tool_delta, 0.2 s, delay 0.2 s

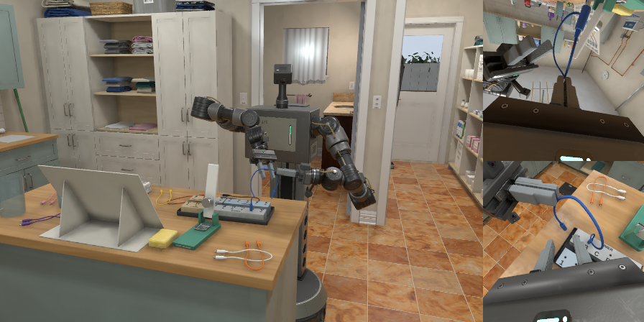R 109 464 1536, 21 69 -69, -88 -18 -44, 36. L 151 424 1476, -99 -14 5, -5 0 -100, 2. Base. Camera 631, 0 25 97, 100 0 0

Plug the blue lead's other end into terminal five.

R504494563490495489500 L500500500500500500501
